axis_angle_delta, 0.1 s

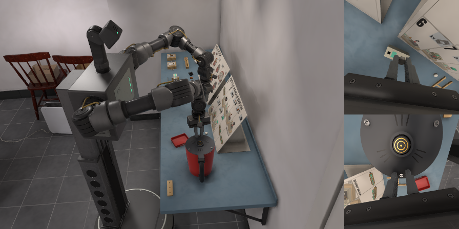R 469 69 194, 0 0 -100, -91 -41 0, 19. L 459 503 122, 0 0 -100, 58 -82 0, 16. Base. Camera 623 -1080 1219, -19 77 -61, 98 19 -7

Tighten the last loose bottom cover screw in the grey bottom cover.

right position: 0.0 0.0 0.1; rotation: 0.00 0.00 1.00 26.5
left position: 0.0 0.0 0.0; gripper: 0.9
base: 0.0 0.0 0.0
